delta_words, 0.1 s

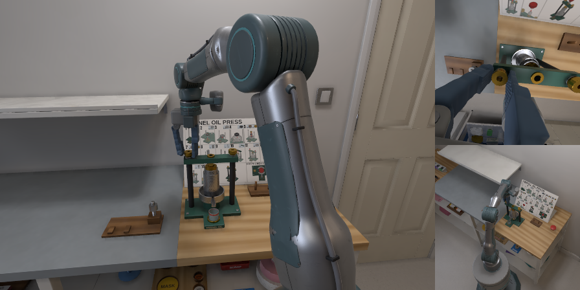R -85 288 705, 0 100 0, 100 0 -8, 28. Base. Camera 515, 0 35 94, 100 1 0

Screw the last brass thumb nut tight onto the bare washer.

R left 3 up 1 near 7 cw 29 close 9 B500500500
